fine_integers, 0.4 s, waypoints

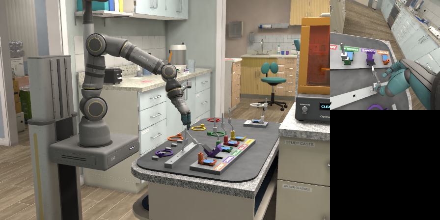R 456 62 140, -1 29 -96, 66 -71 -23, 15, tips 13 20 104, 13 59 105, 5 37 63. Base. Camera 970 -1258 481, -41 89 -19, 91 41 -1
45622,6168,14009,-26687,-10132,-1333,1524,1302,1998,10426,1270,5889,10528,525,3675,6273,0,0,0

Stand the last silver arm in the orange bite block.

45344,6247,12108,-29978,-3913,-2576,1458,1314,1975,10428,1258,5886,10528,518,3668,6293,9,12,0
